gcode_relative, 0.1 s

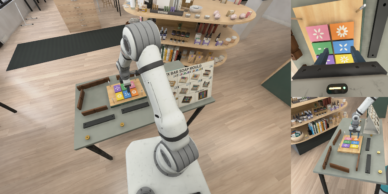R 590 175 913, 6 1 -100, -99 -15 -6, 66. Base. Camera -4 137 1563, 59 -11 -80, -18 -98 0

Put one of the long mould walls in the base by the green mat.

G91 G1 X18.2 Y-17.7 Z8.2 A-0.2 B0.4 C-1.5 S34.0
